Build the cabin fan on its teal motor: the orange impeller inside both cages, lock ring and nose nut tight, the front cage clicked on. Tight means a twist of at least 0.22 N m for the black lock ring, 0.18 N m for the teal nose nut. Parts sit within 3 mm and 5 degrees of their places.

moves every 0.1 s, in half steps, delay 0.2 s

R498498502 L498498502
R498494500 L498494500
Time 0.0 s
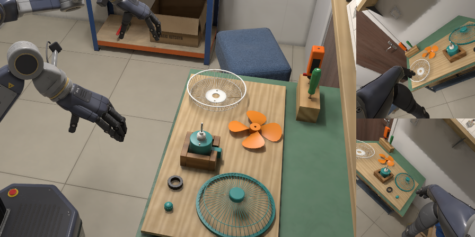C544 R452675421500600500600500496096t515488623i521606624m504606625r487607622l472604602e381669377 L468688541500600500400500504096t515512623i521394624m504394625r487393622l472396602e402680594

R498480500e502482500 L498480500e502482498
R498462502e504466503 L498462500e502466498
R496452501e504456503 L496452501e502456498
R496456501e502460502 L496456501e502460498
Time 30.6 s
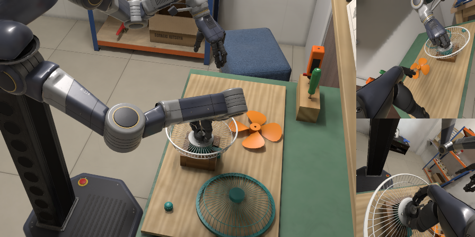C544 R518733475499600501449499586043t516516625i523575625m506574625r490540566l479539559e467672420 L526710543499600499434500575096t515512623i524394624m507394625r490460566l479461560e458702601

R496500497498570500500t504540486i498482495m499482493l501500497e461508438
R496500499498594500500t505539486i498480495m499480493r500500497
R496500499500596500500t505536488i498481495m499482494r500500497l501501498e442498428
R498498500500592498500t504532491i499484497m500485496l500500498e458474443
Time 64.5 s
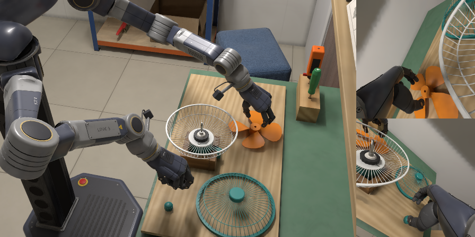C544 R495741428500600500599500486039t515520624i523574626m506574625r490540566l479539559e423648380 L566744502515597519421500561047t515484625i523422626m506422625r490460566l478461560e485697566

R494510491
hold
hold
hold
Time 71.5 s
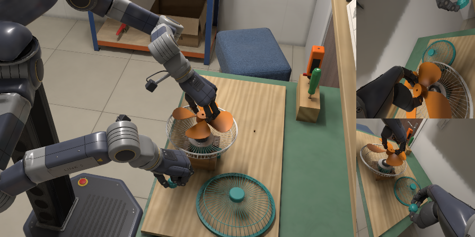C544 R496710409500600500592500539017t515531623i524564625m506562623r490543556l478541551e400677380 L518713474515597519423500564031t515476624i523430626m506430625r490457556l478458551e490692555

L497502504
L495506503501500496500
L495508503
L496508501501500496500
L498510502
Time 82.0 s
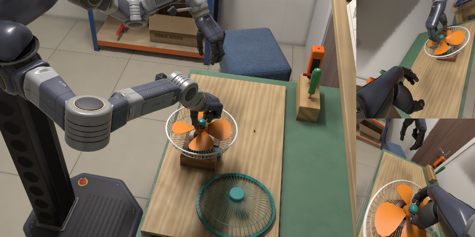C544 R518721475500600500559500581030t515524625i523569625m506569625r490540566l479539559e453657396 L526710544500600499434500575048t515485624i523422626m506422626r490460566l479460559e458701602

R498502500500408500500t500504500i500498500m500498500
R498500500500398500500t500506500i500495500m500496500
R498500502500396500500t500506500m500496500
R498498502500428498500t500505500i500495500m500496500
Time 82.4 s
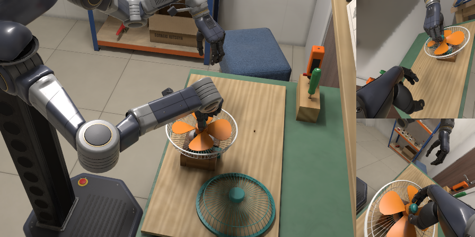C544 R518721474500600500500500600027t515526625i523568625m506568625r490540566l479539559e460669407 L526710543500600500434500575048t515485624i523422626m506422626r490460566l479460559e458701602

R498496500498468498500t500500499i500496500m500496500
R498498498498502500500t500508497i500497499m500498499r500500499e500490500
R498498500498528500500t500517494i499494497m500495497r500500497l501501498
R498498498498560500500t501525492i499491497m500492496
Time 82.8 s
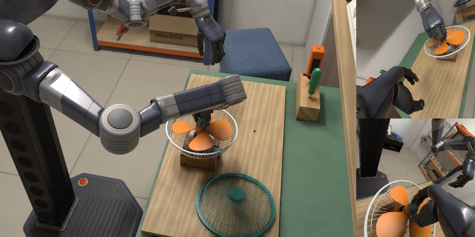C544 R518721475500600501458499591020t516528625i523563626m506564625r490540566l479539559e466668414 L526710544500600499434500575048t515485624i523422626m506422626r490460566l479460559e458701602

R498498498498586500500t502523492i499491497m499491496r500500497l501501497e448508433
R498498500500594498500r500500497
R498498500500592498500t502521493m499490496r500500497l500500498e455482447
R498498500500584500500i498491497r500500497l500500498
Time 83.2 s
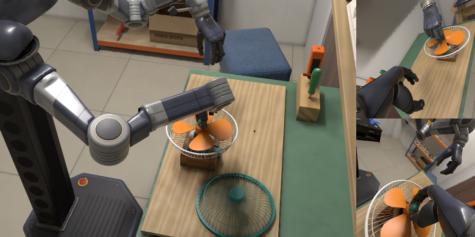C544 R518721474500600499508501600017t516532624i524563625m506564625r490540563l479540556e456669402 L526710543500600499434500575048t515485624i523422626m506422626r490460566l479460559e458701602

R498498500502574498500r500500497l500500498e481458474
R498498500502570498500
R498498500500568500500r500501497l500501498e502472498
R498498500500568500500
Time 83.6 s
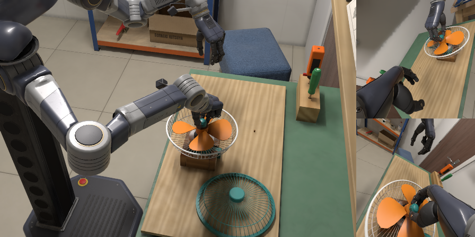C544 R518721474500600500564500577017t516532624i524563625m506564625r490540559l479540554e451660395 L526710544500600499434500575048t515485624i523422626m506422626r490460566l479460559e458701602

R500498500500568500500
R500498500500574500500r499501499l500501499
R500498500500584500500e539508540
R500498498500592500500
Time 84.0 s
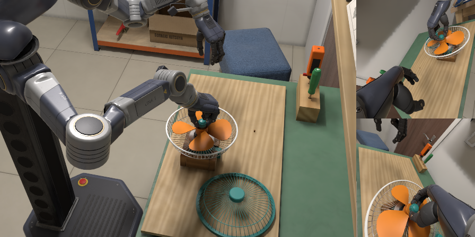C544 R518721475500600500593500536017t516532624i523563625m506564625r490541557l479541552e454660398 L526710543500600499434500575048t515485624i523422626m506422626r490460566l479460559e458701602

R500498498500598498500r500501499e556516572
R500498500498602500500
R498498500498602500500e552518589
R498498500500602500500
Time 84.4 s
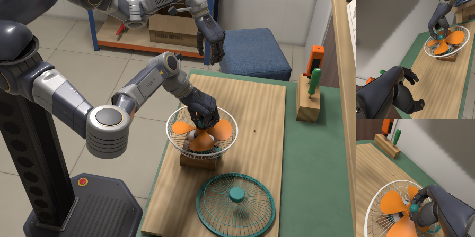C544 R518721475500600500594500466017t516532624i523563625m506564625r490542556l478542551e465663413 L526710544500600499434500575048t515485624i523422626m506422626r490460566l479460559e458701602

R496500497500602500500e537504586
R494500497500602502500e536468588
R496500497500602502500e529446581
R498498498500592500500t501513496i499494498m500494497e520450569
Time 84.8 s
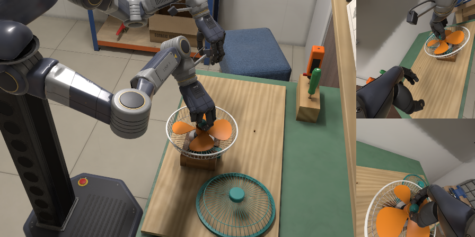C544 R518721475500600500543500410017t515532624i523562625m506564625r490542556l478542551e474662432 L526710544500600499434500575048t515485624i523422626m506422626r490460566l479460559e458701602

R498498498500566500500t500502500i500499500m500499500e511464551
R496498497500540500500t500499500i500501500m500501500e506474532
R496498497500518500500t500498500i500503500m500503500
Rt501497500i500504500m500504500
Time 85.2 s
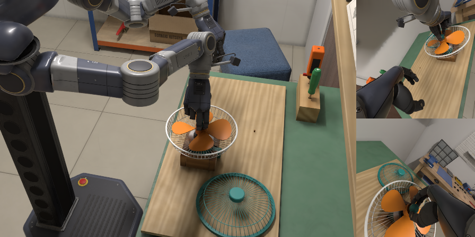C544 R518721475500600500484500401019t515530625i524563625m506565625r490542556l478542551e476654443 L526710544500600499434500575048t515485624i523422626m506422626r490460566l479460559e458701602

R496498499i500504500
Rt501498499i500502500m500501500
R498498500500494500500t500498499i500501500r500499502l500499501
R498498500500482500500t500498500i500501500r500499504e499482496 Le502500498
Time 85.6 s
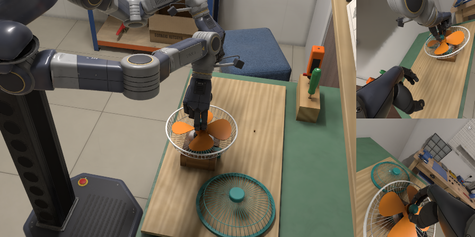C544 R518721475500600500480500402026t516527625i524567625m506569625r490542556l478542551e477653444 L526710544500600499434500575048t515485624i523422626m506422626r490460566l479460559e458701602

R498498498500460500500m500501500l501498505e497468485
R498500498500428500500i500501500r500499506l500500504
R496500497502406500500r500499505l500499503e486462444
R496500497502398500500i500501500r500499505l500500502
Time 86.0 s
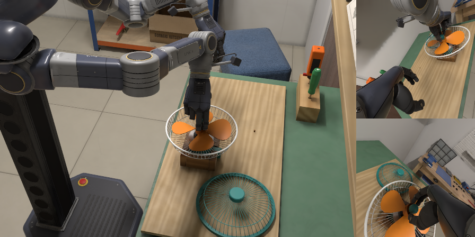C544 R518721475500600499503499400029t515525624i524568625m506569625r490541560l478540554e476648439 L526710544500600499434500575048t515485624i523422626m506422626r490460566l479460559e458701602

R496498497500396500500r500500502
R496498499500394500500r500500502l501500502
R498498500500394498500e459480417
R498498498502396498500l500500502
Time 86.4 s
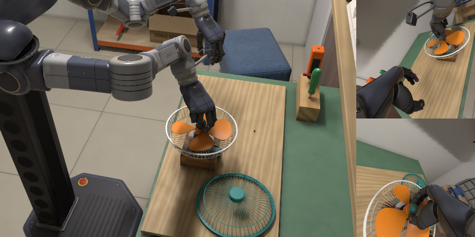C544 R518721475499600499573500432030t515525624i524569625m506569625r490540565l478540557e470641423 L526710543500600499434500575048t515485624i523422626m506422626r490460566l479460559e458701602

R496498497502400500500e447484423
R498498498502410500500l500499501
R498498500502418500500e463486458
R500498500502428500500
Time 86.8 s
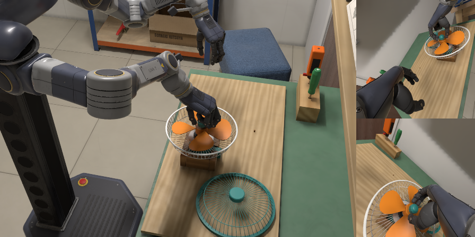C544 R518721475500600499600500504030t515525624i524569625m506569625r490540566l478540559e460638407 L526710543500600499434500575048t515485624i523422626m506422626r490460566l479460559e458702602

R502498498502440498500
R503498496502448498500
R500498498500450500500
R500498500500448500500e488582469
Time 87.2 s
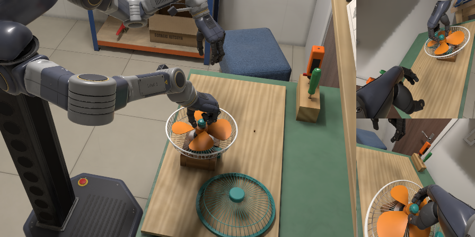C544 R518721475500600500585500553030t515525624i524569625m506569625r490540566l478539560e455637401 L526710544500600499434500575048t515485624i523422626m506422626r490460566l479460559e458702602

R498500500500442500500e489618471
R498500498500438500500e494620491
R498498498500432500500e505612515
R498500500500416500500e521590539
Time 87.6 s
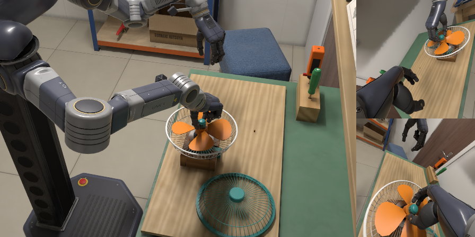C544 R518721475500600500556500583030t515525624i524569625m506569625r490540566l478539560e453658397 L526710543500600499434500575048t515485624i523422626m506422626r490460566l479460559e458702602

R496502499500404500500t500505500i500496501m501496501
R498500502500398500500
R498498502500404498500t499505500i500495500m500496500e564486581
R498498502498438498500t499504500i500494500m500494500
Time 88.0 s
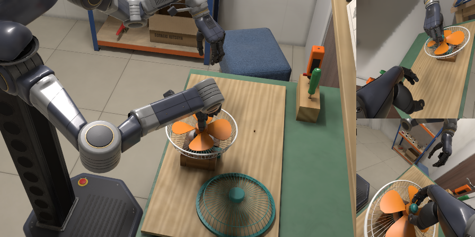C544 R518721474500600501494499600026t516527624i524568626m506568625r490540566l478539560e461670408 L526710543500600500434500575048t515485624i523422626m506422626r490460566l479460559e458702602

Rt500504499i500497499m500498499r500500499
R498498498498512500500t501512496i499494498m500495498r500500497l501501498
R498498498498538500500t501521493i498491496m499493496
R498498498498568500500t502522492i498490496m499492496r500500497l501501497e459510446
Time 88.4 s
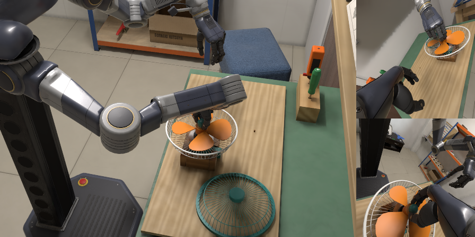C544 R518721475500600500459500591020t516529625i524564626m506563625r490540566l479539559e465668414 L526710544500600499434500575048t515485624i523422626m506422626r490460566l479460559e458701602

R498498500500590500500t502522492i498488496m499491496r500500497e448504433
R496498499500594498500t503521493m500491497r500500497l500500498
R496498499500590498500t502514496i499491498m500494498r500500497l500500498e460476452
R498498500502582500500t503516495i499490497m500493498r500500497l500500498
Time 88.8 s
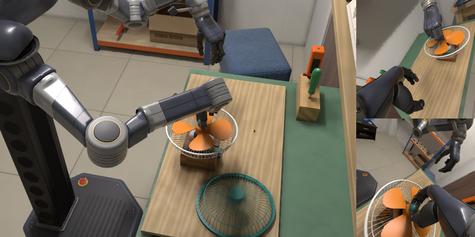C544 R518722474500600499513501599017t515531624i524564625m505562624r490540562l479540556e455669401 L526710543500600499434500575048t515485624i523422626m506422626r490460566l479460559e458702602

R500498500502574500500t503519494i498489497m500492497l500501498
R498498500500570500500t503521492i498488496m500491496r500501497l500501498e496472491
R498498500500570500500l500501498
R498498500500570500500l500501498
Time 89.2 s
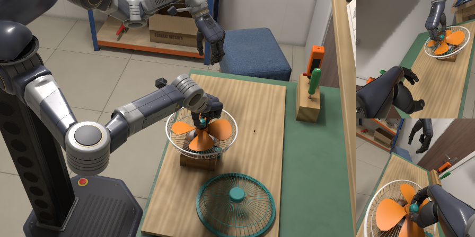C544 R518721475500600500567500574017t515531624i524563625m506562625r490540559l479540553e451662395 L526710544500600499434500575048t515485624i523422626m506422626r490460566l479460559e458702602

R498498500500572500500t503521493m500492497r500501499
R500498500500582500500
R500498500500594498500t503519494i498489497m500493497r499501499
R500498500500600498500t503521493i498488496m500492497r499501499e555512565
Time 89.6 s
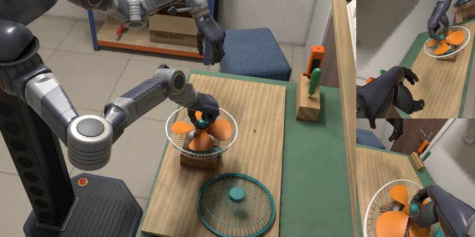C544 R518722475499600500596501528017t515531624i524563625m506562624r490541557l478542551e455661399 L526710543500600499434500575048t515485624i523422626m506422626r490460566l479460559e458702602

R500498500500602500500
R500498500498602500500t504522492e556516590
R498498500498602502500r500501500
R496498499500602502500e540514591
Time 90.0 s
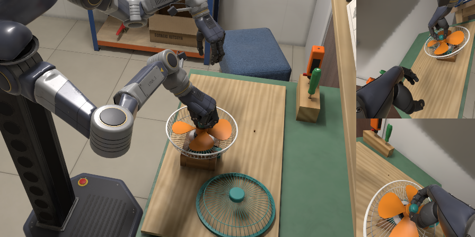C544 R518722475500600501589500455017t514531624i524563625m507562625r490542556l478542551e467665415 L526710543500600499434500575048t515485624i523422626m506422626r490460566l479460559e458701602

R496500499500602502500e537482586
R496498499500602502500e535454586
R498498498500598502500t504518494i498491497m499493497e526448578
R498498498500578500500t501507498i499496499m500497499e516456558
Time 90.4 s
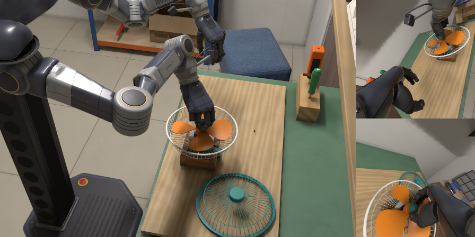C544 R518722475500600500532500405017t515531624i524563625m507562625r490543556l478542551e474662434 L526710544500600499434500575048t515485624i523422626m506422626r490460566l479460559e458702602

R498496498500552500500t500499500i500501500m500501500e509466540
R498496498502516500500t500498500i500502500m500502500e503470515
R498498498502482500500t501498500i500503500m500503500
R496498497500442500500t501497500i500504500m500504500e494474468
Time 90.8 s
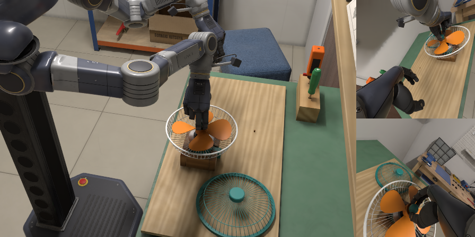C544 R518721475500600499483499401020t514529624i525564625m507564625r490543556l478542551e476654443 L526710544500600499434500575048t515485624i523422626m506422626r490460566l479460559e458701602

R498498498500410500500t501496500i500504500m500505500r500500503l500500502
R496500497500398502500m500503500r500500504l500499503e483464438
R496500499500396502500r500499503
R496498499500396500500i499501500r500498506l501498505
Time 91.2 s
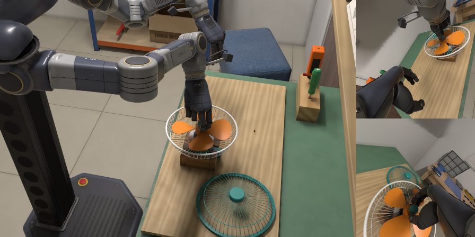C544 R518721475500600500533500406028t515525624i525568625m506568625r490543558l478542552e474647432 L526710544500600499434500575048t515485624i523422626m506422626r490460566l479460559e458702602

R496498499502396500500l501499503
R498498500502396500500r500500503l500500503e452482411
R498498498502396500500r500500502l500500502
R496498497502404500500e447486427
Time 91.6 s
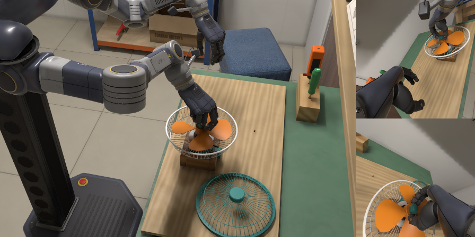C544 R518722475499600499591500459030t515524624i524569625m506569625r490541564l479540557e466643414 L526710544500600499434500575048t515485624i523422626m506422626r490460566l479460559e458702602

R498500498502412498500
R500500500502422498500r500499501l501500501e468488465
R500498498502434500500
R500496498502444500500
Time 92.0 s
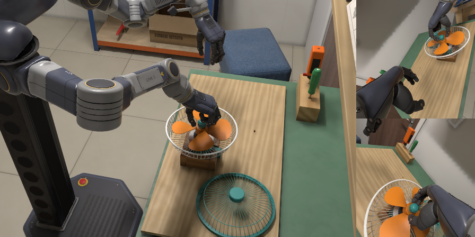C544 R517722475500600499596501530030t515524624i524569625m506569625r490541565l478540559e457640402 L526710543500600499434500575048t515485624i523422626m506422626r490460566l479460559e458701602

R502498498502448500500
R502498500500446500500e492564480
R500498498500442498500e490602478
R498498500502438498500e492616490
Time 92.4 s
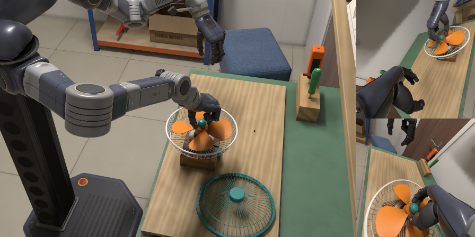C544 R518721475499600499574501567030t515524624i524569625m506569625r490540566l479540559e454645398 L526710544500600499434500575048t515485624i523422626m506422626r490460566l479460559e458702602

R496500499500432500500e504608513
R496502499498418500500
R498502500500406500500t500504500i500496500m500497500
R500498500500398500500i500495500m500496500
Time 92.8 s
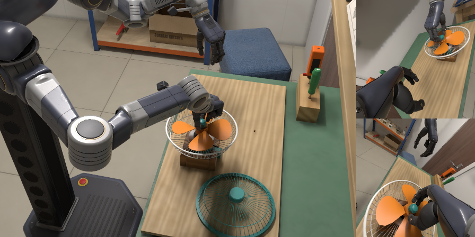C544 R518721475500600500533500595030t515524624i524569625m506569625r490540566l479540559e455667400 L526710543500600500434500575048t515485624i523422626m506422626r490460566l479460559e458701602

R498498502500400500500t500504500m500496500
R498498502500434500500t500504500i500495500m500496500
R498498500498474500500t500501500m500496500
Rt500505499i500498499m500499499
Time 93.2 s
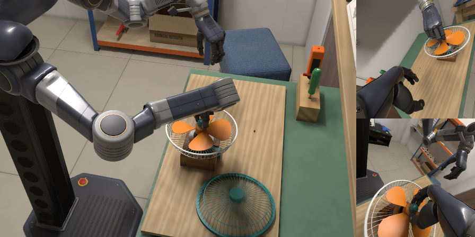C544 R518722475499600501462499593023t515527624i524565625m506565625r490540566l479540559e466669415 L526710544500600499434500575048t515485624i523422626m506422626r490460566l479460559e458702602

R496498497498498498500t501513496i499495498m500496498r500500497l500500498
Rt502521493i499492497m499493496
Rt501521493i499491497m499492497r500500497l500500497
R498498500500504500500i498489497m499490497r500500497
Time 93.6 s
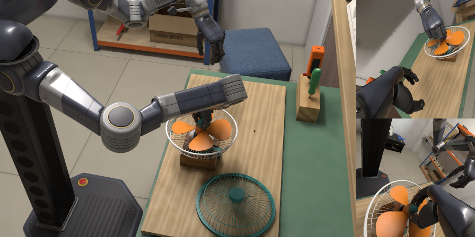C544 R518721475500600501457500590019t516529624i524563625m506563624r490540565l479540558e466668416 L526710543500600499434500575048t515485624i523422626m506422626r490460566l479460559e458702602

R498498500500518500500r500500497l501501498e492496486
R496498499500536500500r500500497l501501498
R498498500498564500500t502521493r500500497l500501498
R498498498500588500500e449504433
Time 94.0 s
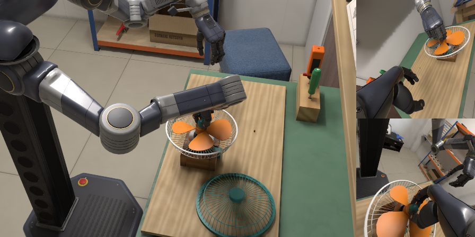C544 R518721475500600500465500594017t515530624i523562625m505562625r490540561l479540555e464668412 L526710544500600499434500575048t515485624i523422626m506422626r490460566l479460559e458701602

R498498498500594498500t502518495i499492497m500493497r500501497l500500498
R498498498500590498500t501516495m501494497l500501498e457478449
R498498500500582500500t501518494m500492496
R498498500500574500500t502520493i499490497m500491496r500501499l500501498
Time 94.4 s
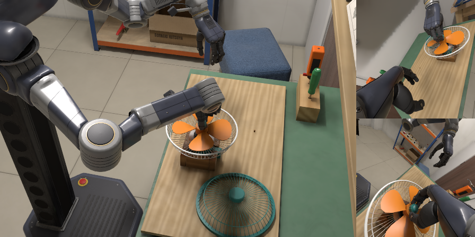C544 R518721475500600499528500596018t515530624i523562625m505562625r490540558l478541553e453666398 L526710543500600499434500575048t515485624i523422626m506422626r490460566l479460559e458702602

R498498500502568498500
R498498500502568500500m500490496r500501499
R498500500500568500500i498491497r499501499
R498500500500568500500t503519494m500491496r499502499
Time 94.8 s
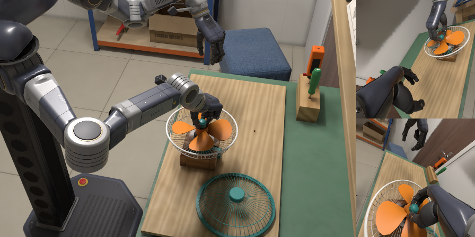C544 R518721475500600500575500567017t514530624i524562625m506563625r490542557l478542551e452658395 L526710544500600499434500575048t515485624i523422626m506422626r490460566l479460559e458702602

R498498498500576500500
R500498498500586500500t503517495i499492498m499492497
R500498500500594500500t502515496i499493498e553516563
R498498500500600500500t502517495i498492498
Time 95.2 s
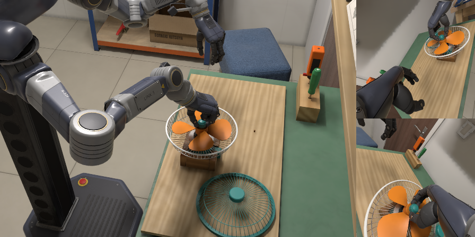C544 R518722475500600500599500517017t515530624i524562625m507563625r490543556l478542551e457659401 L526710544500600499434500575048t515485624i523422626m506422626r490460566l479460559e458702602

R498498500498602500500t503520494i498491497m500491497e557518586
R498498498498602500500t503521493m500490496
R498498500500602500500t503522492i498489496m500489495e542518589
R496500499500602502500e537494586
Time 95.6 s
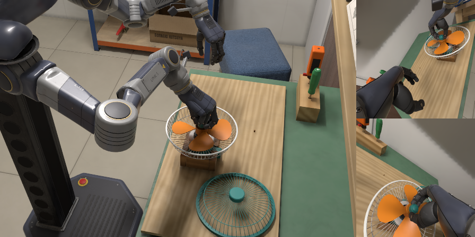C544 R518721475500600500583500445017t515530624i523562625m506563625r490543556l478542551e469664419 L526710544500600499434500575048t515485624i523422626m506422626r490460566l479460559e458701602

R496500497500600502500e533464584
R496498497498600500500e527450582
R498498500500586500500t502512497i499495498m499494498e518454568
R498498498500562500500t500500501i501500500m500500501e511464549
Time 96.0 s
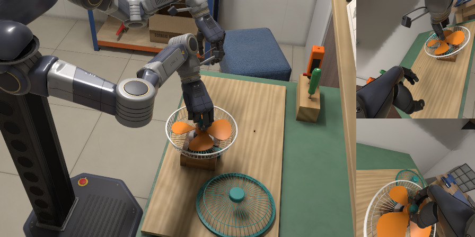C544 R518722475500600500521500402017t515530624i523561625m507562624r490543556l478542551e475658437 L526710544500600499434500575048t515485624i523422626m506422626r490460566l479460559e458701602

R496496497t500498500i500501500m500502500e503470527
R496496499500494500500t500498500i500503500m500503500e499478504
R498498500502458500500t500497499i499504500m500504499e497476483
R498498498502422500500i500504500
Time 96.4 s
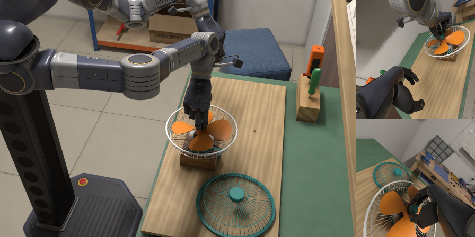C544 R518721475500600499485499401021t514527625i524563625m506564625r490543556l478542551e476651443 L526710544500600499434500575048t515485624i523422626m506422626r490460566l479460559e458702602

R496498497500400500500t500498500i500504500r500499501l500499501
R496500497500394500500m500502500r500499502
R498500498500396500500r500498506l501498505
R498498500500396498500m500501501r500499504l501499503e464472420
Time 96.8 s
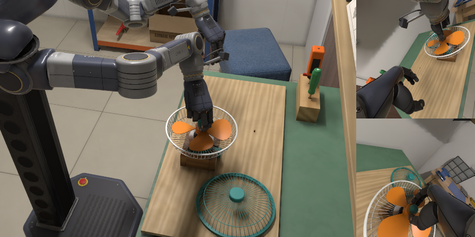C544 R518721475499600500545500410028t514525624i523568625m506568624r490543556l478542551e473645430 L526710544500600499434500575048t515485624i523422626m506422626r490460566l479460559e458701601

R496498499502396498500r500499507l501499506
R496498499502396500500r500499505e449482415
R498498498500400500500l500499504e450482430
R498500498500410500500r500500502
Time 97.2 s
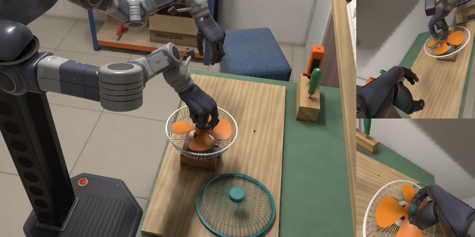C544 R518721475500600500595500470029t514525624i523569625m506569625r490541563l479540557e464640412 L526710544500600499434500575048t515485624i523422626m506422626r490460566l479460559e458702602

R498500500502418500500r500500501e463486458
R500498498504432501500
R502496498502444500500
R502496498502450498500
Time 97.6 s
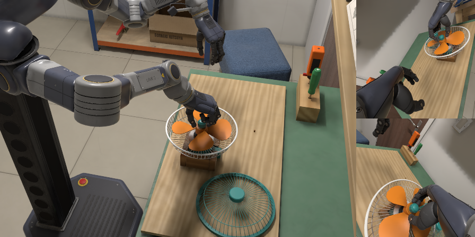C544 R517722475499600499593501536029t514525624i523569625m506569625r490540566l478539559e457636403 L526710543500600499434500575048t515485624i523422626m506422626r490460566l479460559e458701602

R500498498502450498500
R500500498500446500500e489590471
R498500500500440500500e490620478
R496500499500436498500e496622497
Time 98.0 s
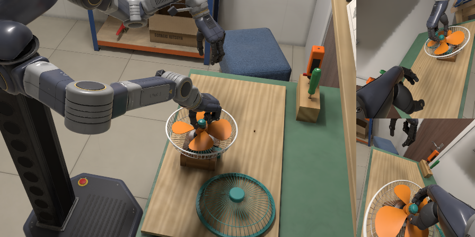C544 R518721475500600500572500569029t514525624i523569625m506569625r490540566l478539559e454646398 L526710544500600499434500575048t515485624i523422626m506422626r490460566l479460559e458701601

R498498500500428498500e506612520
R498498500500414500500
R496502499498402500500t501505500i500496500m500495500
R498500502498396500500
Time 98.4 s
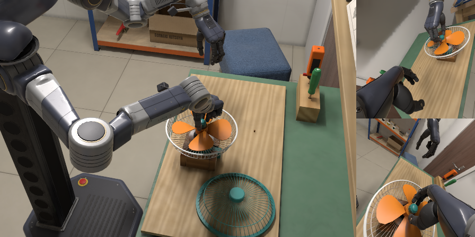C544 R518721474500600500528500596029t514525624i523569625m506569625r490540566l478539559e455668401 L526710543500600500434500575048t515485624i523422626m506422626r490460566l479460559e458702602

R498498502500410500500i500496500m500495500
R498496500500448500500t500504500i500496500m500496500
R498498500498486500500t499500500i500498500m500499500
R498498498498516500500t500507498i500498499m500497498r500500499
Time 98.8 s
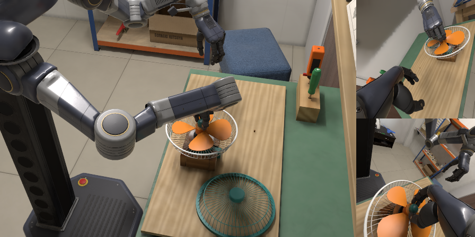C544 R518722475500600501461499592021t516528624i523565625m506564626r490540566l478539559e466669415 L526710544500600499434500575048t515485624i523422626m506422626r490460566l479460559e458702602

R496498497498544500500t500516495i499494498m500493497r500500497l501501498e476502463
R498500498498574500500t502523492i499491497m499490495
R498498498500592498500m499490496r500500497l501501497e448502433
R498498500500594498500i498490497m499489496r500500497
